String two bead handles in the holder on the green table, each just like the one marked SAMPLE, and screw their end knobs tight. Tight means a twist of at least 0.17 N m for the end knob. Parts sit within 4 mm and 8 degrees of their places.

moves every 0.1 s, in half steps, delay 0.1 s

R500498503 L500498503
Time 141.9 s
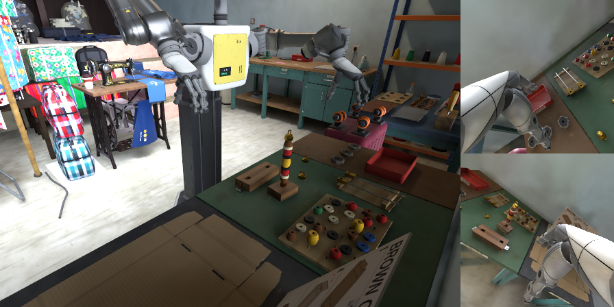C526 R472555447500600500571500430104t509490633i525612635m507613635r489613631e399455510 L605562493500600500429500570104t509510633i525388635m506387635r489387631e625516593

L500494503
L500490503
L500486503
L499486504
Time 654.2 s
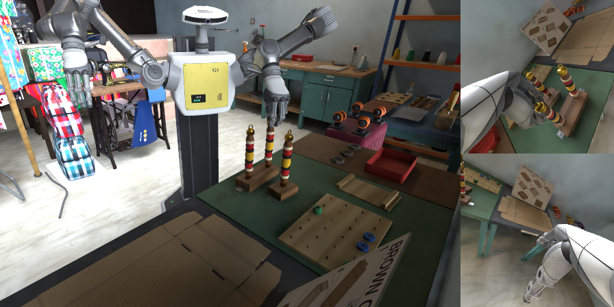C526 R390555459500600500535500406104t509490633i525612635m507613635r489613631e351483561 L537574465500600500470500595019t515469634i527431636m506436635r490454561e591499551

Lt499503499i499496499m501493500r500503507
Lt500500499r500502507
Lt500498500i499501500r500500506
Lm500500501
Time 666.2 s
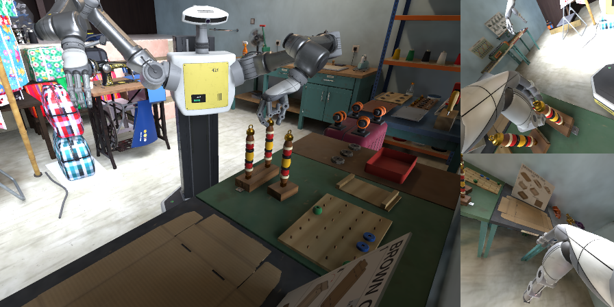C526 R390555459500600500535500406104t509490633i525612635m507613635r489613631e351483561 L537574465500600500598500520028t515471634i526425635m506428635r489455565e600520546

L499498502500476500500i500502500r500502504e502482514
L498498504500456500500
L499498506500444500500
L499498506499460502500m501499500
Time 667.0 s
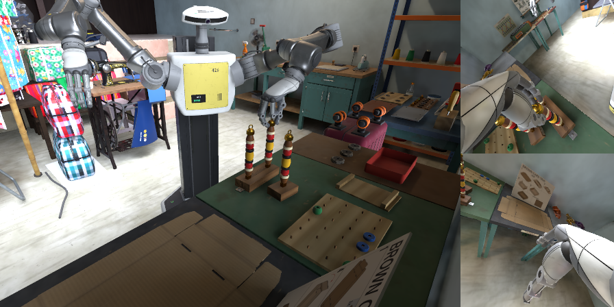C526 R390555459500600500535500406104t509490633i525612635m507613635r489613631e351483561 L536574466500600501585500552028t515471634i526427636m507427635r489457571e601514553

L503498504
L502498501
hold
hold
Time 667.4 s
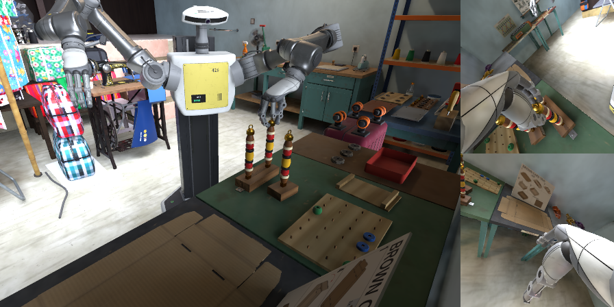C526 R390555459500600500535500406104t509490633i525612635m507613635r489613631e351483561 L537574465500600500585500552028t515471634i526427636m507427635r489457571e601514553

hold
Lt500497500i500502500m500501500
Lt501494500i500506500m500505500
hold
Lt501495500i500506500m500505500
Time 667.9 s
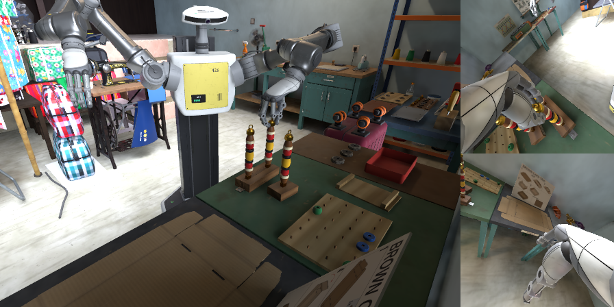C526 R390555459500600500535500406104t509490633i525612635m507613635r489613631e351483561 L537574465500600501586500552024t515469635i526429636m507428635r489457571e601514553

Lt500500499i500506500m499500500
Lt500498499i500501499m500501499
Lt501486496i498505498m499506498r500499499
Lt503475492i498509496m500511496r500500497
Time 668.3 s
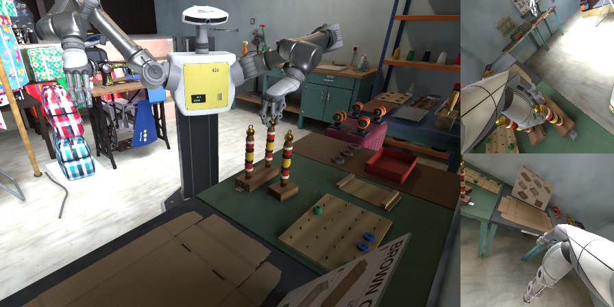C526 R390555459500600500535500406104t509490633i525612635m507613635r489613631e351483561 L537574465500600501586500552019t516468634i526435636m507431635r489457571e601514553

Lt503475492i498511497
Lt502478492i498511496m500511495r500500497
Lt502479492m499512495r500500497
Lt502479492r500500497
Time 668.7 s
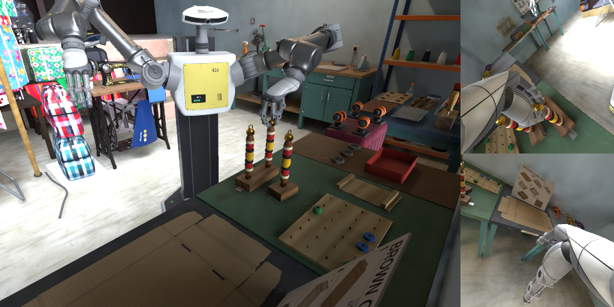C526 R390555459500600500535500406104t509490633i525612635m507613635r489613631e351483561 L537574465500600500586500552015t516464634i526435635m507431635r489457567e601514553

Lt502478492r500499497
Lt502478492r500499497
Lt502479492r500499497
Lt502479492r500499497
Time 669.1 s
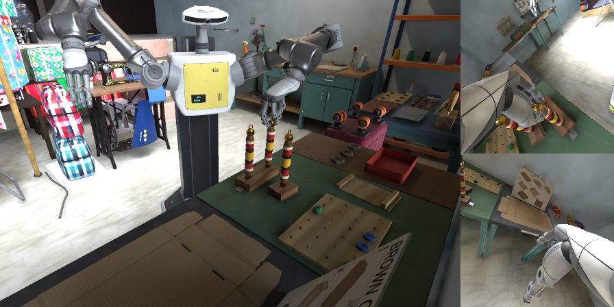C526 R390555459500600500535500406104t509490633i525612635m507613635r489613631e351483561 L537574465500600500586500552015t516464634i526435635m506431635r489456564e601514553

Lt501479492
Lt501484495i499508498m500509497
Lt500494499i500503499m500503499r500500501
Lt500501500i500499500m500499500r500501501
hold
Li499499500m500499500
Lt500500499i500499500m500499500
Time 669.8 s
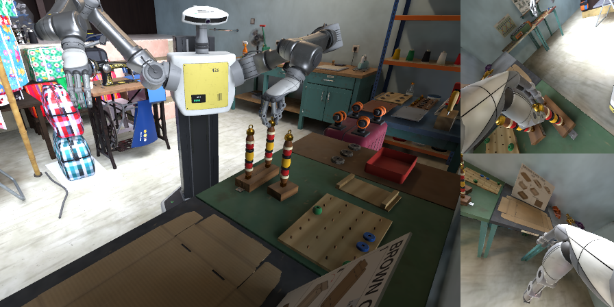C526 R390555459500600500535500406104t509490633i525612635m507613635r489613631e351483561 L537574465500600500585500552019t516467634i526433635m506429635r489456562e601514553

Lt500502500i500497500m500497500
Lt499504500i500496500m500496500
hold
Li500497500m500499500r500500503
Lm500501500r500501506
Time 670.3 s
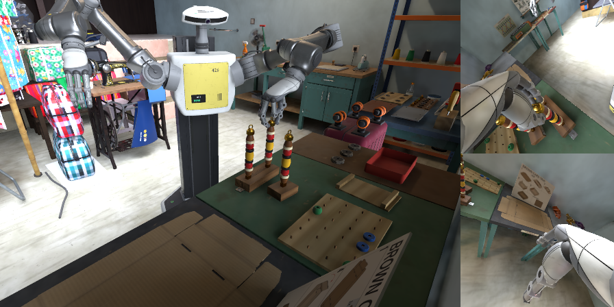C526 R390555459500600500535500406104t509490633i525612635m507613635r489613631e351483561 L537574465500600500586500552027t515470634i526429635m506425635r489456562e601514553

Lt500501500m500502500r500501506
Lr500500505
Lr500500503
Lm501500500r500500503
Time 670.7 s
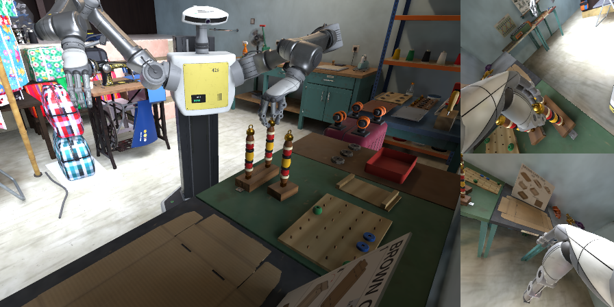C526 R390555459500600500535500406104t509490633i525612635m507613635r489613631e351483561 L537574465500600500586500552027t515471634i526428635m506427635r489457569e601514553

hold
hold
hold
L498498504
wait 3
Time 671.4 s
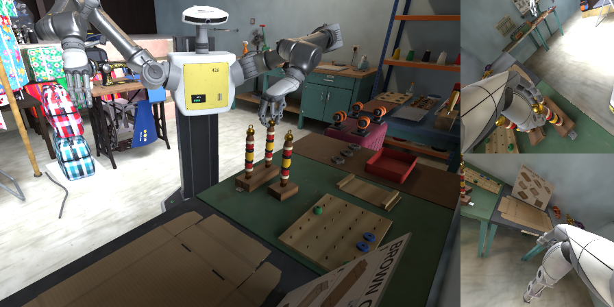C526 R390555459500600500535500406104t509490633i525612635m507613635r489613631e351483561 L536574465500600501586500552027t515471634i526428635m507427635r489457571e601514553

Lt500497500i500503500m500504500
Lt501496500i500505500m500505500
Lm500505500
Lt501496500i500505500m500506500
Lt500501500i500505500m500501500
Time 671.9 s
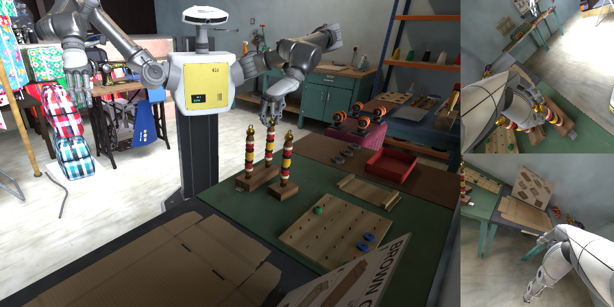C526 R390555459500600500535500406104t509490633i525612635m507613635r489613631e351483561 L536574465500600500586500552021t515469634i526431635m507431636r489457571e601514553

Li500505500
Li500505500
Lt500498500i500501500m500502499
Lt501488497i499504498m499507497r500500498
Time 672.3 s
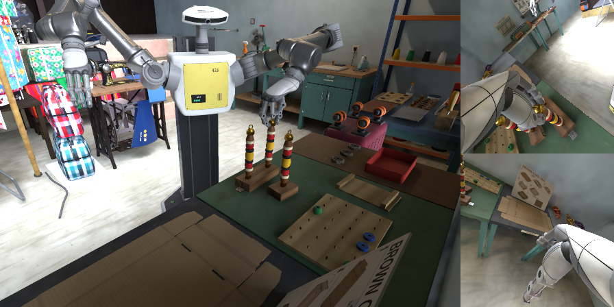C526 R390555459500600500535500406104t509490633i525612635m507613635r489613631e351483561 L536574465500600500586500552020t515470634i526436636m507432636r489457571e601514553

Lt502482495i498506497m499509496r500500497
Lt502481494i498508497m499509496
Lt502479493i498509497m500511496r500500497
Lt502478492i498510496m500512495r500500497
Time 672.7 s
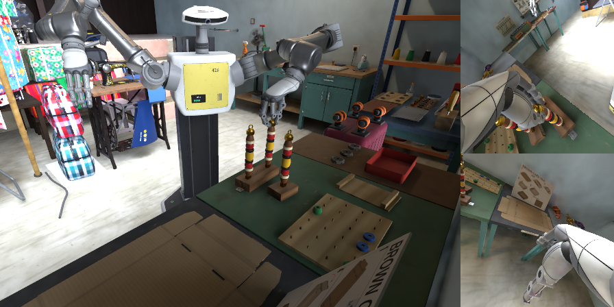C526 R390555459500600500535500406104t509490633i525612635m507613635r489613631e351483561 L536574465500600501586500552016t516467634i525438635m506433635r489457569e601514553

Lt502478492r500500497
Lt502477492m499513495r500499497
Lt502477492i498510496r500499497
Lt502476492i498511496r500499497
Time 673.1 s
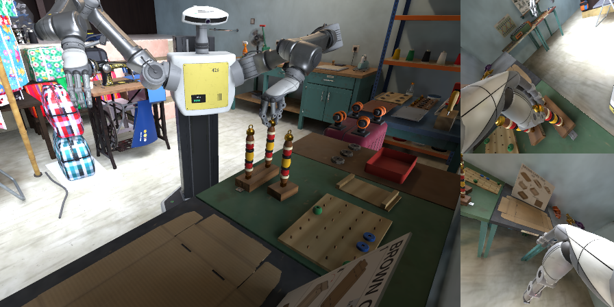C526 R390555459500600500535500406104t509490633i525612635m507613635r489613631e351483561 L536574465500600500586500552015t516467634i525438635m507433635r489456565e601514553

Lt502475491m499514494r500499497
Lt502475491
Lt501487496i499506498m500507497
Lt500501500i499500500m501500500r500501502
Li500499500m501499500
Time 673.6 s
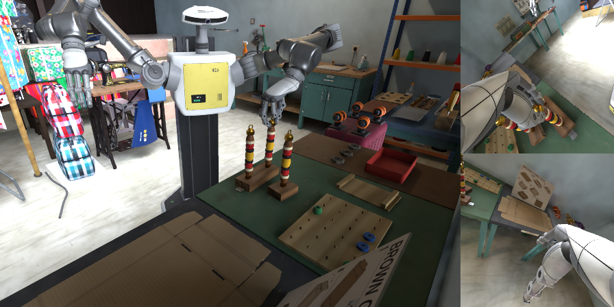C526 R390555459500600500535500406104t509490633i525612635m507613635r489613631e351483561 L536574465500600500586500552015t516467634i526438635m506433635r489455561e601514553

Lm500499500
Lt500500499i500499500m500499500
Li500499500m500499500
Lt499504500i500495500m500495500
Lt499505501i500492500r500500504
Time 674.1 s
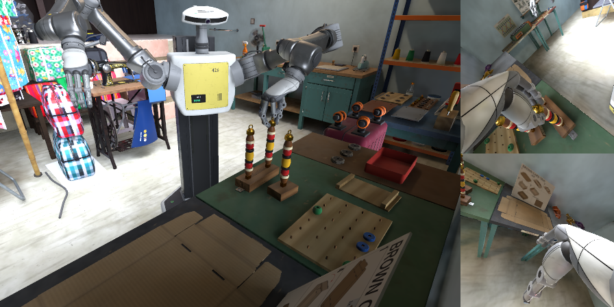C526 R390555459500600500535500406104t509490633i525612635m507613635r489613631e351483561 L536574465500600500586500552020t515469633i526436635m507430636r489456564e601514553

Lt499503501m500497500r500501505
Lt500500501r500501506
Lt500498500i500498500
Lr500500503
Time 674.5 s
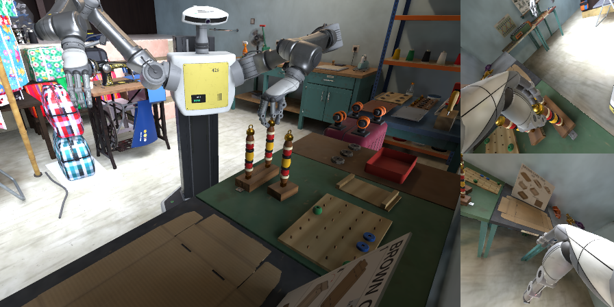C526 R390555459500600500535500406104t509490633i525612635m507613635r489613631e351483561 L536574465500600500586500552029t515473634i526428635m507427636r489457568e601514553

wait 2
L504500502
hold
L502498501
hold
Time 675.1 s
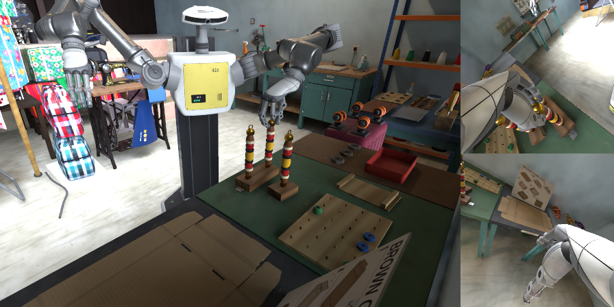C526 R390555459500600500535500406104t509490633i525612635m507613635r489613631e351483561 L537574465500600501585500552028t515471634i526427635m507427636r489457571e601514552

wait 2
Lt501497500i500503500m500505499
Lt501495500i500504500m500506499
Li500504500m500506500
Lt501496500i500504500m500505500
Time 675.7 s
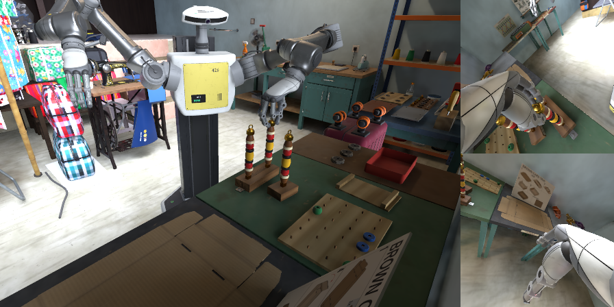C526 R390555459500600500535500406104t509490633i525612635m507613635r489613631e351483561 L537574465500600501586500552023t515469634i526430635m507430635r489457571e601514552

Lt500501500i500504500m500499500
Li500504500
Lt500498499i499500500m500502499
Lt502485496i499504498m500508497r500500499
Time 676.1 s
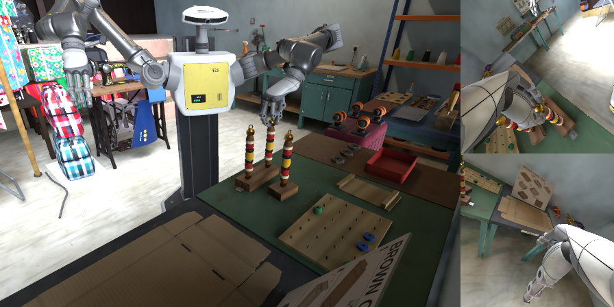C526 R390555459500600500535500406104t509490633i525612635m507613635r489613631e351483561 L537574465500600500586500552021t515469635i526433636m507431635r489457571e601514552

Lt503475493i498509497m499513496r500500497
Lt502479493i499509497m499510496
Lt502478492i499510496m499512495r500500497
Lt502478492i498511496r500500497
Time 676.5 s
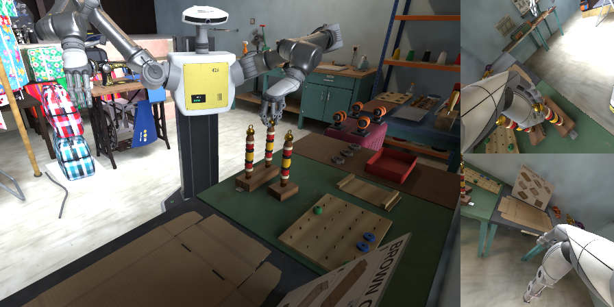C526 R390555459500600500535500406104t509490633i525612635m507613635r489613631e351483561 L537574465500600500586500552016t516465634i525433635m507432635r489457570e601514552

Lt502479493m500513495r500500497
Lt502479493i498509497r500499497
Lt501479493r500499497
Lt501479493r500499497
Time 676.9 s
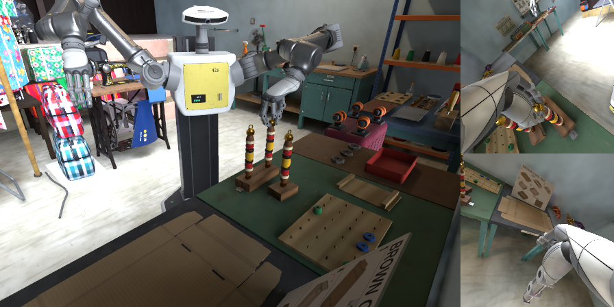C526 R390555459500600500535500406104t509490633i525612635m507613635r489613631e351483561 L537574465500600500586500552016t516465634i525434635m506433635r489457566e601514552

Lt501479492r500499497
Lt501479492
Lt501479492r500499498
L501498503498506499500t501479492r500499498
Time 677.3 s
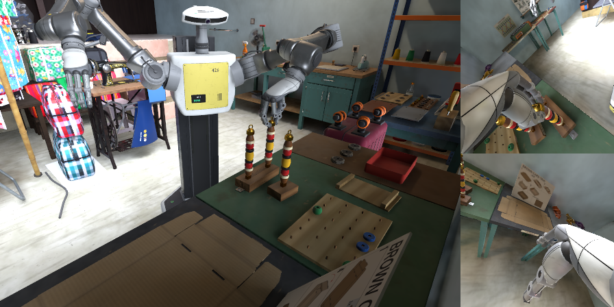C526 R390555459500600500535500406104t509490633i525612635m507613635r489613631e351483561 L537574465500600500586500552016t516465634i526434635m507433635r489455562e601514552

L501498503498520499500t501479493r500498499
L501498503498532499500t501479493e493518477
L501498503500538500500t501479493
L501498503501540498500t501477492i498510497m500513494
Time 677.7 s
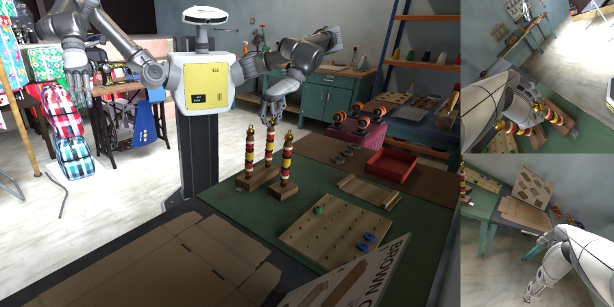C526 R390555459500600500535500406104t509490633i525612635m507613635r489613631e351483561 L537574465500600499591500541016t516466634i526434635m507433635r489453560e601516550

L501498503500540500500t502474490i498512496m499514493
L501498503500532500500t502471489i498514496m499515493
L501498503502518501500t502470488i498515495m499515493
Lt502470488
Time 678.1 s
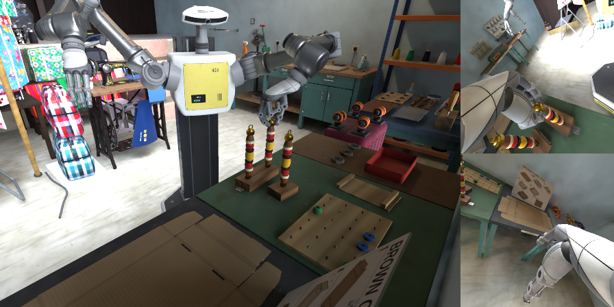C526 R390555459500600500535500406104t509490633i525612635m507613635r489613631e351483561 L537574465500600499599500515015t516465634i526433635m506434635r489453560e599521545

Lt502471488i497516494
Lt502471488
L501498503498506499500t502471488
L501498503498520499500t501471488
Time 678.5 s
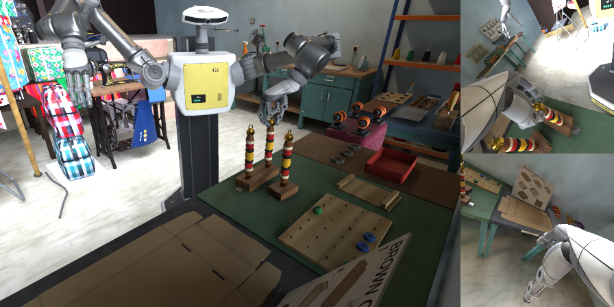C526 R390555459500600500535500406104t509490633i525612635m507613635r489613631e351483561 L537574465500600500599500513014t516465634i527433635m505434635r489453560e598522544

L503498504500532500500t501471488e483510472
L501498503500538500500t501471488
L501498503500530500500t501471488
L501498503500516500500t501471488i496517493
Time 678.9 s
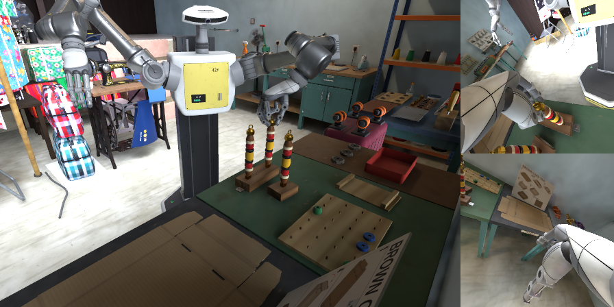C526 R390555459500600500535500406104t509490633i525612635m507613635r489613631e351482561 L537574465500600499600500494014t516465634i527433635m505436634r489453560e596523540

Lt501471488
Lt500474490i496517494m501509496
Lt499480493i497514495m501506497
Lt499490497i499507498m501503499
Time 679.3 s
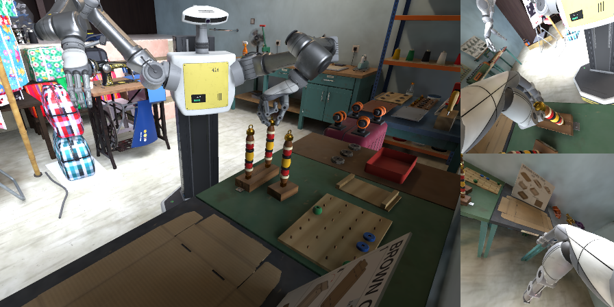C526 R390555459500600500535500406104t509490633i525612635m507613635r489613631e351483561 L537574465500600499599500487014t516465634i526432635m505437634r489453560e595524538

Lt500499500i501500500m499501500
Lt500500499m499500500
Lt500500499i500499500
Lt500500499m500499499
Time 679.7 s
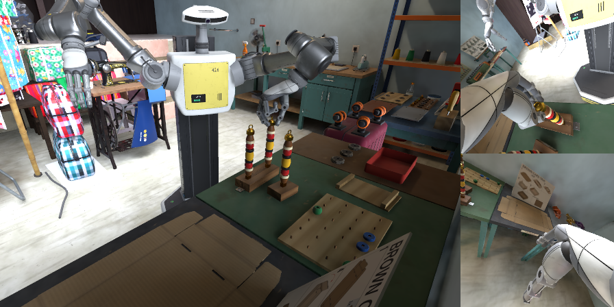C526 R390555459500600500535500406104t509490633i525612635m507613635r489613631e351483561 L537574465500600499599500487017t516466634i527431636m505436635r489453560e595524538

Lt500501500i499499500
Lt499504500i499495499m500495499
Lt499505501m501492501r500502505
Li499497500r500501505
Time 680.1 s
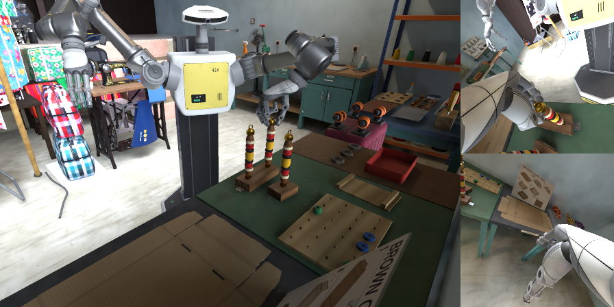C526 R390555459500600500535500406104t509490633i525612635m507613635r489613631e351483561 L537574465500600499599500487020t516468633i526429636m505434634r489453560e595524538

Lt500501500i500501500m501496501r500501506
L501498503500494500500r500501505
L501498503500482500500m501500500r500501505
L500498504500466500500r500502504
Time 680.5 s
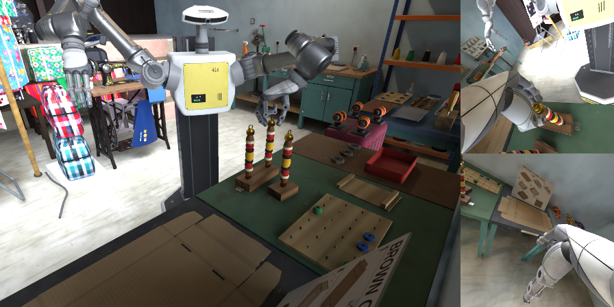C526 R390555459500600500535500406104t509490633i525612635m507613635r489613631e351483561 L537574465500600499599500487028t515472634i526427635m506427635r489454566e595524539

L500498504500448500500e521476539
L500498504500452500500
L500498504499472502500
hold
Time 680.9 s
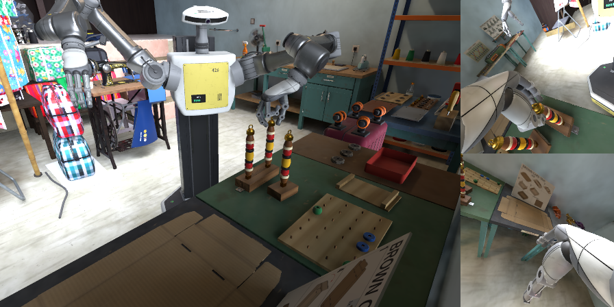C526 R390555459500600500535500406104t509490633i525612635m507613635r489613631e351483561 L537574465501600500598499518027t515471634i526427635m507427635r489457571e599520545

hold
hold
hold
L502498501498500499500
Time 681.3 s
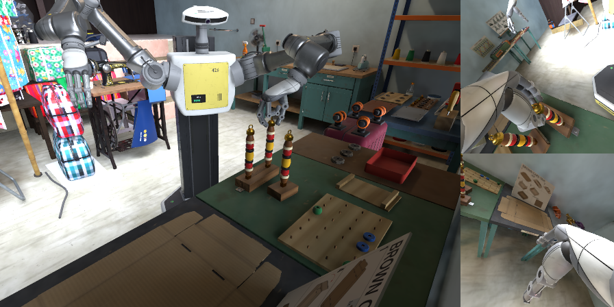C526 R390555459500600500535500406104t509490633i525612635m507613635r489613631e351483561 L537574465500600500598500522027t515471634i526427635m507427635r489457571e599520546

L502498501
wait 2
Lt500499500i500502500m500503500
Lt500497500i500504500m500504500
Lm500504500
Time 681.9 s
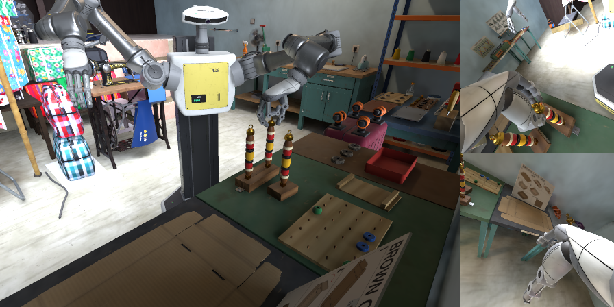C526 R390555459500600500535500406104t509490633i525612635m507613635r489613631e351483561 L537574465500600499598500522027t515471634i526427635m507427635r489457571e599520546

Li500504500m500504500
Lt500498500i500504500m500504500
Lt500497500i500504500m500500501
Lt500502500i500504500m500499500
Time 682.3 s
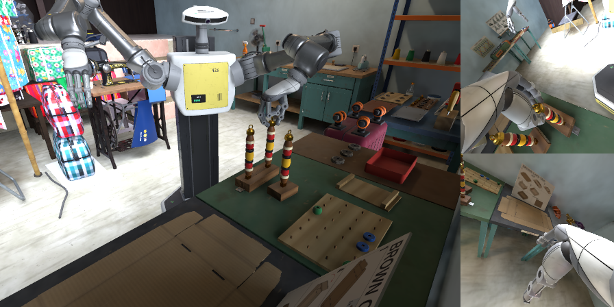C526 R390555459500600500535500406104t509490633i525612635m507613635r489613631e351483561 L537574465500600499598500522020t515469634i526433635m507432635r489457571e599520546

Lt500499500i499500500m500501499
Lt501488497i498505498m499508497r500500499
Lt502477493i498509497m499512496r500500497
Lt502480494i499508497m499510496
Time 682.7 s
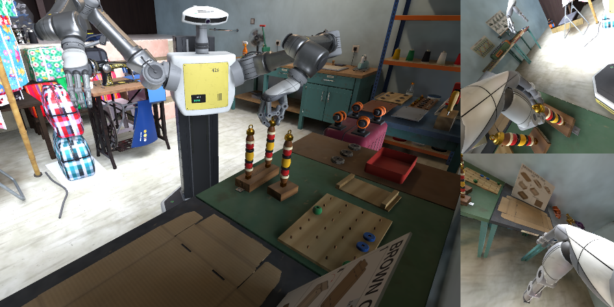C526 R390555459500600500535500406104t509490633i525612635m507613635r489613631e351483561 L537574465500600499598500522019t515468634i525434635m507433635r489457571e599520546

Lt502479493i499510497m500510496r500500497
Lt502479493m500511496r500500497
Lt502477492i498511496m500512495r500500497
Lt502477492r500499497
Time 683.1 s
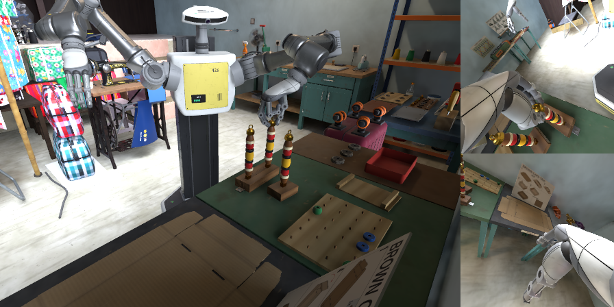C526 R390555459500600500535500406104t509490633i525612635m507613635r489613631e351483561 L537574465500600499598500522016t516467634i526435635m507434635r489457567e599520546

Lt502476491m499513494r500499497
Lt502476491r500499497
Lt502475491i498511496r500499497
Lt502475491m500514494
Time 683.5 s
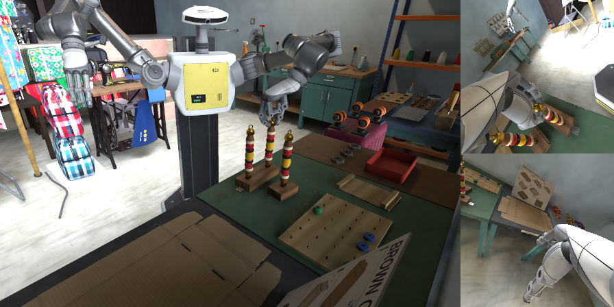C526 R390555459500600500535500406104t509490633i525612635m507613635r489613631e351483561 L537574465500600499598500522015t516466633i526436635m506434635r489455563e599520546

L501498503500508500500t502474491i498512496r500499498
L503498504500520500500t502474490r500499499
L501498503500532500500t502473489m500515493
L501498503501538498500t502473489i497512495e479514465
